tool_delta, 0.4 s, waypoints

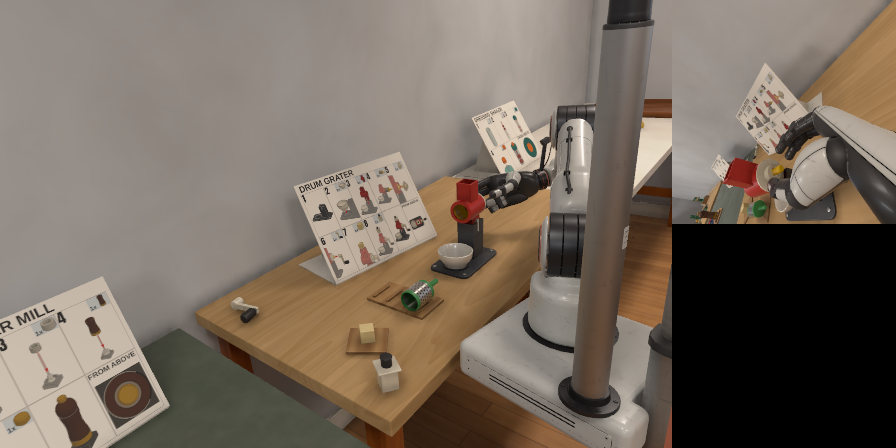R 381 498 1334, -69 1 -72, -70 26 67, 43, tips 21 34 176, 34 98 178, 9 99 178, -14 57 90, -31 55 83. Base. Camera 1480, -4 37 93, 99 11 0

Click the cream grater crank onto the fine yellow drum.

R566518519512481493501t500499500i500500500m500500500r500500503l501500502 B500500500
